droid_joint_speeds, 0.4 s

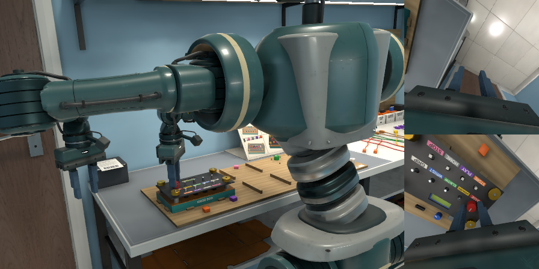R joints 72 -18 -89 63 -108 88 33, 392 177 77, 0 0 -100, -74 67 0, 27. L joints 94 88 -105 112 86 -80 -138, 358 435 124, 0 0 -100, -31 95 0, 35. Torso joints 415. Base. Camera -488 539 448, 86 -45 -24, -48 -88 -6

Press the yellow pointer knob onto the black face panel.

[0.07, 0.40, 0.07, 0.48, 0.05, 0.10, 0.17, 0.70, 0.00, 0.00, 0.00, 0.00, 0.00, 0.00, 0.00, 0.69, 0.000, 0.000, 0.000, 0.000]
